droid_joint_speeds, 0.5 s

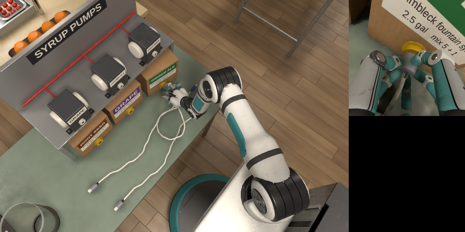R joints 30 87 85 -19 -51 111, 652 -267 47, 82 -18 -54, -37 -89 -26, 24, tips 0 -21 145, 23 -7 145, 10 18 145, -12 14 143, -18 -5 143. Torso joints 954. Base. Camera 245 256 1321, 21 -31 -93, -77 -64 4

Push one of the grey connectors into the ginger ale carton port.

[-0.01, 0.01, -0.05, 0.00, 0.04, 0.01, 0.94, 0.000, 0.000, 0.000, -0.002, 0.000, 0.001, 0.000, 0.000, 0.000, 0.000, 0.000, 0.000, 0.000, 0.000, 0.000, 0.000, -0.001, 0.000, 0.000]
